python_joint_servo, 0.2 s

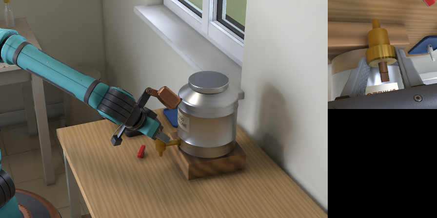R joints 25 -2 108 46 65 -87, 679 -127 967, 49 49 -72, -71 71 0, 42. Camera 766 -1520 1843, -5 87 -49, 100 5 -1
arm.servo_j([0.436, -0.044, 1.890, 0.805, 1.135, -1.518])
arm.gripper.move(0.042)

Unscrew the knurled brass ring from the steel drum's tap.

arm.servo_j([0.454, 0.044, 1.800, 0.801, 1.385, -1.775])
arm.gripper.move(0.060)
